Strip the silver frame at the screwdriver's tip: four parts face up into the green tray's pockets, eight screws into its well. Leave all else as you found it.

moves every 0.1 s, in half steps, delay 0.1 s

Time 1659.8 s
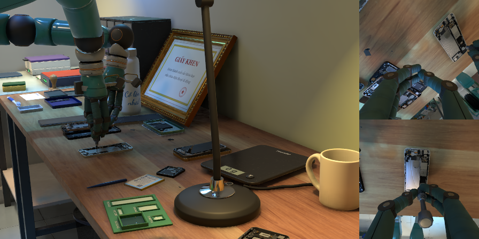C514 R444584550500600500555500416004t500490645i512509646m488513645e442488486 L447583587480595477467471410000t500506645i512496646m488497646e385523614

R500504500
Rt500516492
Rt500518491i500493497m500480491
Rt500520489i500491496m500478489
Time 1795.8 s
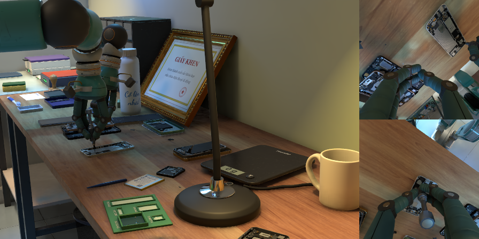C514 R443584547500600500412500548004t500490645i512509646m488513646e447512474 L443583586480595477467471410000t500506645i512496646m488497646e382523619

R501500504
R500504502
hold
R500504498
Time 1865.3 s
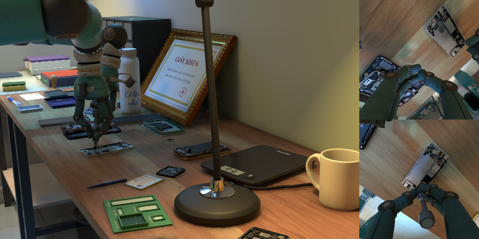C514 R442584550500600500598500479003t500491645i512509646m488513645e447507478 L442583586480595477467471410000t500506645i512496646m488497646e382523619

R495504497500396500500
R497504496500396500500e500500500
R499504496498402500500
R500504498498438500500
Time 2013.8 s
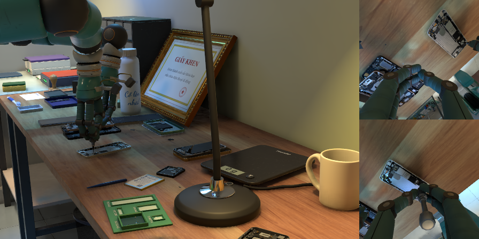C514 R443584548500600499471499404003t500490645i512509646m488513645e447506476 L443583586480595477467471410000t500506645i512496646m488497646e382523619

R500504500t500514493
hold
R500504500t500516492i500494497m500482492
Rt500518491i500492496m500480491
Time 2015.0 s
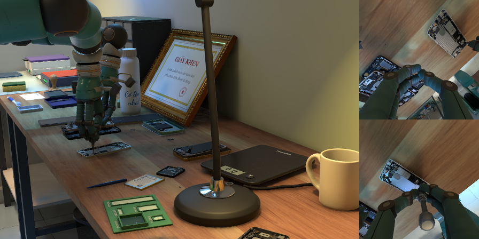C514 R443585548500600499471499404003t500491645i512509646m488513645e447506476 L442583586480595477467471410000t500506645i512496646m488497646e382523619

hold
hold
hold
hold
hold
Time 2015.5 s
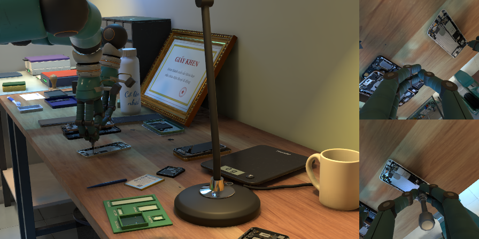C514 R443585548500600499471499404003t500491645i512509646m488513645e447506476 L442583586480595477467471410000t500506645i512496646m488497646e382523619

R500502500
R500500500
R500498500
R500496500t500518491i500491496m500480491
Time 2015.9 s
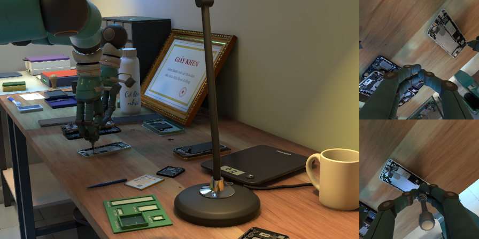C514 R442585548500600499471499404003t500491645i512509646m488513645e447506476 L443583586480595477467471410000t500506645i512496646m488497646e382523619

R500492500t500514493i500495497m500483492
R500488500
R500486500500506500500
R500490498500542500500i500494498m500483493
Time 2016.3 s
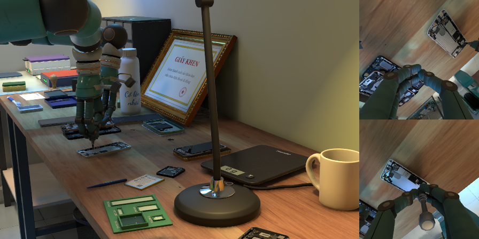C514 R443583548500600499471499404004t500490645i512509646m488513645e447505476 L443583586480595477467471410000t500506645i512496646m488497646e382523619

R500498498502580500500e499492496
R500500498502598500500
R499500496500602500500t500516492i500492497m500481492e498488500
R499500496500602500500t500518490i500490496m500479490
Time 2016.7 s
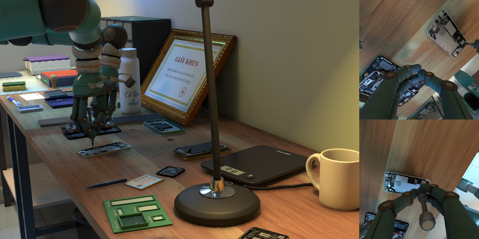C514 R442582548500600500424500436004t500491645i512509646m488513646e447503476 L443583586480595477467471410000t500506645i512496646m488497646e382523619

R500500498500602500500t500521489i500489495m500478489
R498502498500604502500e500496500
R498498498502604500500
R498498498500602500500
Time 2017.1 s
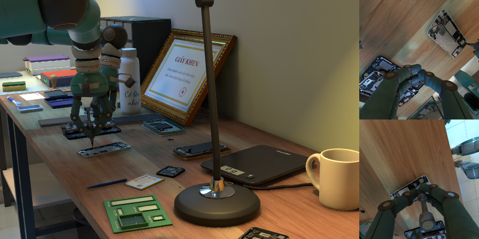C514 R442582547500600500400500506003t500491645i512509646m488513645e446502475 L443583586480595477467471410000t500506645i512496646m488497646e382523619

R498500498500602500500e498492502
R496502501500604500500
R496500501500604500500
R496500503500602500500e499494504
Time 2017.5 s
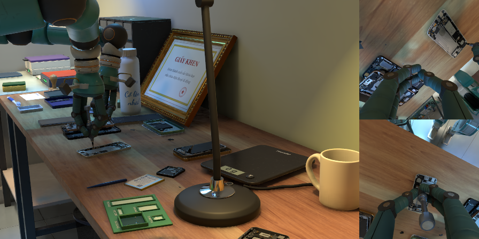C514 R442582547500600500425500566003t500491645i512509646m488513645e446501476 L443583586480595477467471410000t500506645i512496646m488497646e382523619

R498498502502602500500
R498498502502604500500e497486507
R498500502500596500500
R498500502500560500500
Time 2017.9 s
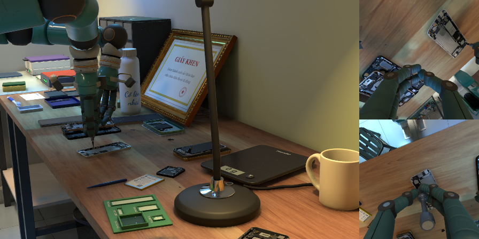C514 R441582547500600500491500600003t500491645i512509646m488513645e446499476 L443583586480595477467471410000t500506645i512496646m488497646e382523619

hold
R500500498500504500500t500518491i500491497m500480491
R500500500t500514494i500495498m500483493
hold
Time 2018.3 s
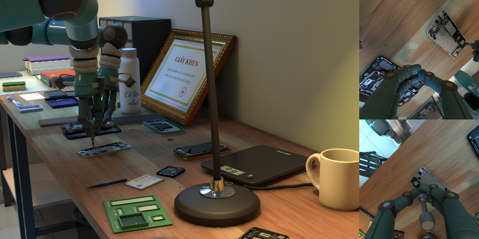C514 R441582547500600500518500598003t500491645i512509646m488513646e446499477 L443583586480595477467471410000t500506645i512496646m488497646e382523619

Rt500514493
hold
hold
hold
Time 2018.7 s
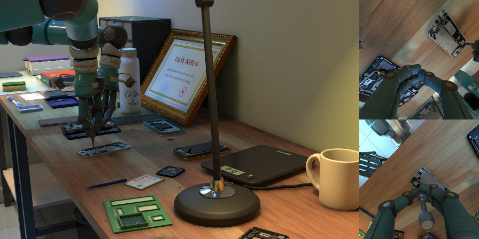C514 R441582547500600500518500598004t500490645i512509646m488513646e446499477 L443583586480595477467471410000t500506645i512496646m488497646e382523619

hold
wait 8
R500500500500544500500
R500500502500586500500
R501500504500604500500t500515492i500493497m500482492e497488507
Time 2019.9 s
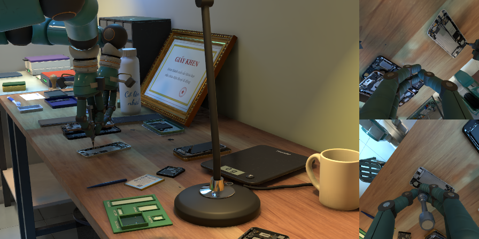C514 R441582548500600499547501588004t500490645i512509646m488513646e446499477 L443583586480595477467471410000t500506645i512496646m488497646e382523619

R501500504502606500500t500518491i500491496m500480491
R501498504502606500500t500520490i500490496m500479490
R500500502500606500500t500521489i500489495m500478489e497492509
R503498504500606500500
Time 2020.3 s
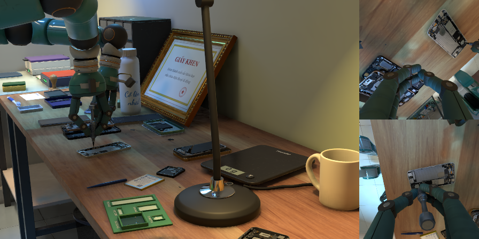C514 R441582548500600500592500539003t500491645i512509646m488513646e445497478 L442583586480595477467471410000t500506645i512496646m488497646e382523619

R503498504502606500500t500520489
R502500502502606500500e499492504
R504500499500604500500
R504500501500604500500e497488507
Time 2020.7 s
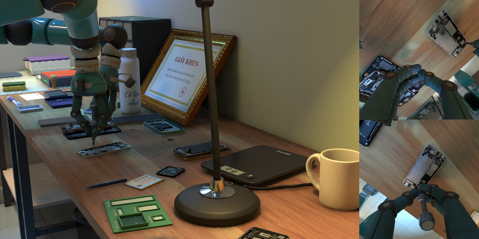C514 R442582549500600500589500454003t500491645i512509646m488513645e445495480 L443583586480595477467471410000t500506645i512496646m488497646e382523619

R504500499500598500500
R502504500500564500500
R498514498500524500500
R498512500t500518490i500491496m500479490
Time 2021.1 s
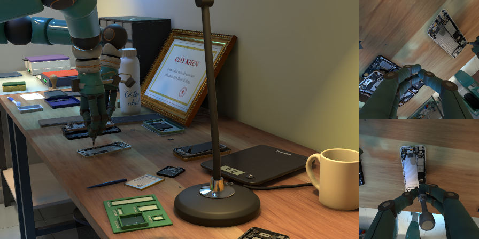C514 R442583549500600499558500419003t500491645i512509646m488513645e444494480 L442583586480595477467471410000t500506645i512496646m488497646e382523618

R500510500t500514493i500495498m500483492
R500506500
R500506500
Re499494504
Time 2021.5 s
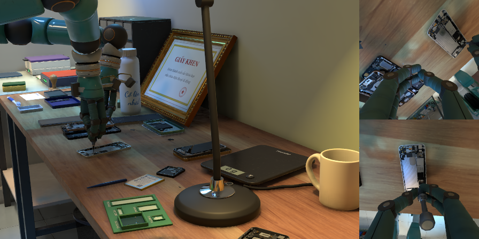C514 R442585549500600500558500419004t500490645i512509646m488513646e444495481 L443583586480595477467471410000t500506645i512496646m488497646e382523618

R500504500
Rt500516492i500492497m500481492
Rt500519490i500491496m500479491
Rt500521489i500489495m500478490
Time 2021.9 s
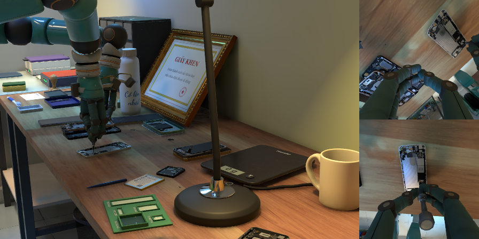C514 R442585549500600500558500419003t500491645i512509646m488513645e444494481 L442583586480595477467471410000t500506645i512496646m488497646e382523619

hold
hold
Rt500520489
hold
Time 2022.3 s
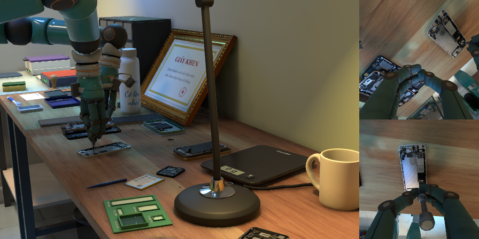C514 R442585549500600500558500419003t500491645i512509646m488513645e444494481 L442583586480595477467471410000t500506645i512496646m488497646e382523619

hold
hold
hold
hold
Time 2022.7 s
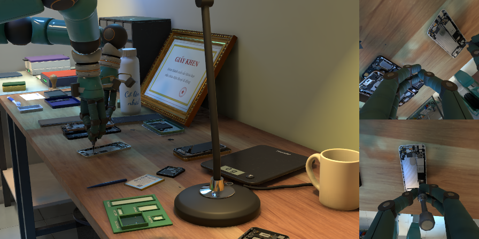C514 R442585549500600500558500419003t500491645i512509646m488513645e444494481 L442583586480595477467471410000t500506645i512496646m488497646e382523619

hold
hold
hold
R500500500
